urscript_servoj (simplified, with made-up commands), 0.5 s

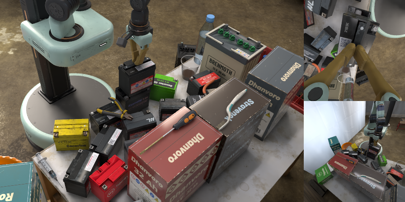R joints -29 18 118 0 44 127, 287 124 229, 0 0 -100, -99 15 0, 0. Torso joints 349. Camera 898 -480 915, -46 52 -72, 70 71 7
servoj([-0.4997, 0.3211, 2.0536, -0.0028, 0.7678, 2.2196])
rq_move(255)
set_torso([0.349])

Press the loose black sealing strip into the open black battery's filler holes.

servoj([-0.4990, 0.3741, 2.0605, -0.0026, 0.7120, 2.2191])
rq_move(254)
